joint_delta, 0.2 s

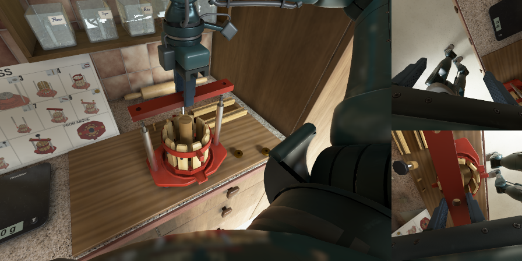R joints 134 57 -115 118 -68 89 -25, 385 -244 1178, 7 -1 -100, -98 17 -7, 35. L joints 134 71 -94 127 -55 111 -78, 282 280 1244, 0 0 -100, 65 -76 0, 110. Torso joints 479. Base. Head -38 45. Camera 94 -51 1410, 56 -44 -70, -61 -79 0

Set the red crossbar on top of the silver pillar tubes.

R502502501502501503501465 L500501500501500500500500
